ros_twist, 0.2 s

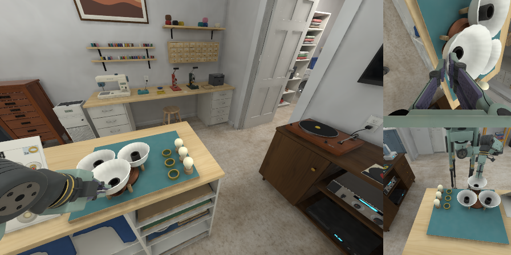R 547 156 154, 50 -11 -86, 83 -22 51, 7. Base. Camera 240 -30 530, 79 -29 -54, -34 -94 0

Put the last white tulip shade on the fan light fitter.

twist: {linear: {x: 0.001, y: 0.000, z: -0.039}, angular: {x: 0.00, y: 0.00, z: 0.00}}
gripper: {position: 0.000}
cmd_vel: {linear: {x: 0.000, y: 0.000}, angular: {z: 0.00}}
